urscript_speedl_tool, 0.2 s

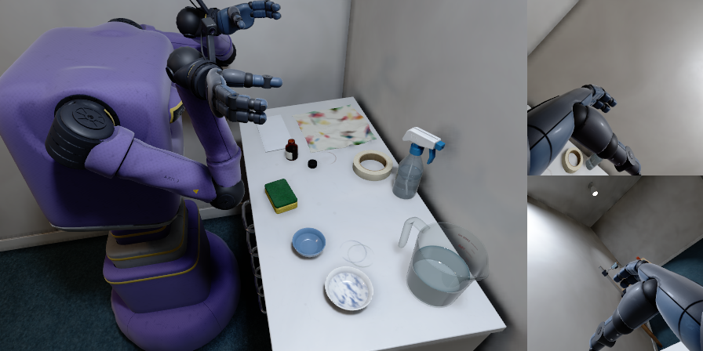R -15 248 432, 96 10 -27, -26 -11 -96, 83, tips 17 -11 104, 26 92 107, 7 92 107. L -33 262 815, 60 -2 -80, -80 4 -60, 83, tips 17 11 104, 26 -92 107, 7 -92 107. Camera 692, -5 69 72, 100 8 0

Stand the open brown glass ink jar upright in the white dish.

speedl(in_tool([-0.085, -0.198, 0.056, 0.40, -0.20, -0.15]), a=5) # right
rq_move(0) # right
set_thumb([0.000, 0.000, 0.000]) # right
set_index([0.000, 0.000, 0.000]) # right
set_middle([0.000, 0.000, 0.000]) # right
speedl(in_tool([0.000, 0.000, 0.000, 0.00, 0.00, 0.00]), a=5) # left
rq_move(0) # left
set_thumb([0.000, 0.000, 0.000]) # left
set_index([0.000, 0.000, 0.000]) # left
set_middle([0.000, 0.000, 0.000]) # left
